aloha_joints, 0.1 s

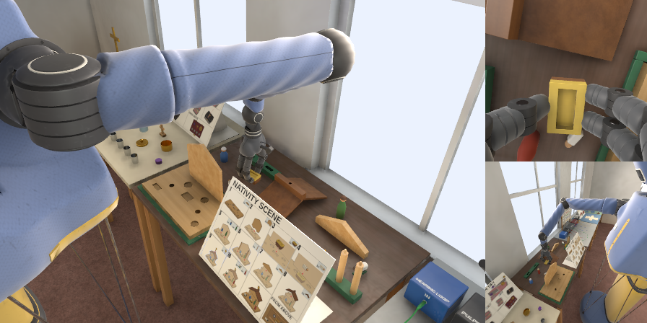R joints 87 23 -122 91 -56 -4 -19, 761 -108 104, 1 0 -100, -100 7 -1, 31, tips 0 -27 176, 15 27 178, -15 26 178. Torso joints 919. Base. Camera -199 -813 1048, 63 50 -60, 61 -79 -1
[1.527, 0.408, -2.136, 1.593, -0.980, -0.070, -0.323, 0.20, 0.000, -0.027, 0.176, 0.015, 0.027, 0.178, -0.015, 0.026, 0.178, 0.919, 0.000, 0.000, 0.000]

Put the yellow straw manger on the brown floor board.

[1.583, 0.457, -2.122, 1.710, -1.026, -0.069, -0.254, 0.11, 0.000, -0.014, 0.172, 0.015, 0.016, 0.175, -0.015, 0.016, 0.175, 0.918, 0.000, 0.000, 0.000]
